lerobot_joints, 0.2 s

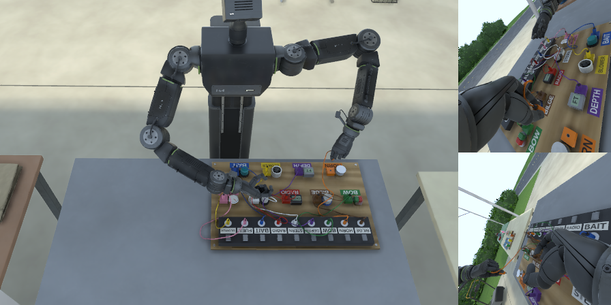R joints 48 25 -75 86 129 -29 30, 453 118 189, -52 86 4, 77 48 -42, 13, tips 14 21 90, 14 57 92, 5 37 62, -8 34 55, -18 33 50. L joints 76 110 -102 124 105 -34 -37, 322 390 168, -3 -4 -100, -81 59 0, 3, tips 12 -28 105, 13 -48 106, 5 -38 53, -8 -35 47, -18 -35 43. Torso joints 812. Base. Camera 1261 -97 1436, -61 4 -79, 4 100 3
{"right_j1.pos": 48.1, "right_j2.pos": 24.8, "right_j3.pos": -74.6, "right_j4.pos": 85.7, "right_j5.pos": 129.1, "right_j6.pos": -29.4, "right_j7.pos": 30.5, "right_grip.pos": 16, "right_thumb_x.pos": 14.3, "right_thumb_y.pos": 21.4, "right_thumb_z.pos": 90.2, "right_index_x.pos": 14.5, "right_index_y.pos": 57.0, "right_index_z.pos": 91.5, "right_middle_x.pos": 5.4, "right_middle_y.pos": 36.6, "right_middle_z.pos": 62.4, "right_ring_x.pos": -8.1, "right_ring_y.pos": 33.5, "right_ring_z.pos": 55.5, "right_little_x.pos": -18.3, "right_little_y.pos": 32.6, "right_little_z.pos": 49.6, "left_j1.pos": 75.9, "left_j2.pos": 110.1, "left_j3.pos": -102.1, "left_j4.pos": 124.1, "left_j5.pos": 105.2, "left_j6.pos": -34.5, "left_j7.pos": -36.6, "left_grip.pos": 3, "left_thumb_x.pos": 12.3, "left_thumb_y.pos": -27.8, "left_thumb_z.pos": 104.8, "left_index_x.pos": 13.3, "left_index_y.pos": -47.8, "left_index_z.pos": 105.5, "left_middle_x.pos": 5.3, "left_middle_y.pos": -38.3, "left_middle_z.pos": 52.5, "left_ring_x.pos": -8.0, "left_ring_y.pos": -35.4, "left_ring_z.pos": 47.5, "left_little_x.pos": -18.1, "left_little_y.pos": -34.6, "left_little_z.pos": 42.7, "t1.pos": 812.2, "forward.pos": 0.0, "left.pos": 0.0, "turn_left.pos": 0.0}

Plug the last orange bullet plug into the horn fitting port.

{"right_j1.pos": 48.1, "right_j2.pos": 24.8, "right_j3.pos": -74.6, "right_j4.pos": 85.6, "right_j5.pos": 129.1, "right_j6.pos": -29.5, "right_j7.pos": 30.5, "right_grip.pos": 16, "right_thumb_x.pos": 14.4, "right_thumb_y.pos": 21.4, "right_thumb_z.pos": 90.2, "right_index_x.pos": 14.5, "right_index_y.pos": 57.0, "right_index_z.pos": 91.6, "right_middle_x.pos": 5.4, "right_middle_y.pos": 36.6, "right_middle_z.pos": 62.5, "right_ring_x.pos": -8.2, "right_ring_y.pos": 34.2, "right_ring_z.pos": 54.7, "right_little_x.pos": -18.0, "right_little_y.pos": 32.5, "right_little_z.pos": 49.0, "left_j1.pos": 76.1, "left_j2.pos": 108.4, "left_j3.pos": -113.8, "left_j4.pos": 117.2, "left_j5.pos": 113.0, "left_j6.pos": -26.7, "left_j7.pos": -52.4, "left_grip.pos": 0, "left_thumb_x.pos": 13.6, "left_thumb_y.pos": -41.5, "left_thumb_z.pos": 100.6, "left_index_x.pos": 15.5, "left_index_y.pos": -34.6, "left_index_z.pos": 100.4, "left_middle_x.pos": 5.3, "left_middle_y.pos": -38.3, "left_middle_z.pos": 52.3, "left_ring_x.pos": -8.1, "left_ring_y.pos": -34.8, "left_ring_z.pos": 47.7, "left_little_x.pos": -17.6, "left_little_y.pos": -33.9, "left_little_z.pos": 43.5, "t1.pos": 811.7, "forward.pos": -0.2, "left.pos": -0.1, "turn_left.pos": 0.0}
